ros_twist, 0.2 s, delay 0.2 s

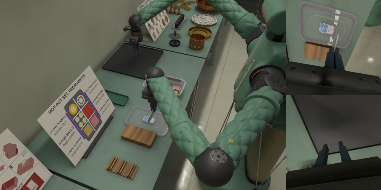R 832 -204 962, 0 0 -100, -13 -99 0, 30. L 589 320 967, 0 0 -100, -99 13 0, 2. Base. Camera 408 1195 1863, 19 -72 -67, -97 -26 0

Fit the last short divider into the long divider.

right_twist: {linear: {x: 0.000, y: 0.000, z: 0.000}, angular: {x: 0.00, y: 0.00, z: 0.00}}
right_gripper: {position: 0.030}
left_twist: {linear: {x: -0.024, y: -0.236, z: 0.007}, angular: {x: 0.00, y: 0.00, z: 0.00}}
left_gripper: {position: 0.000}
cmd_vel: {linear: {x: 0.000, y: 0.000}, angular: {z: 0.00}}
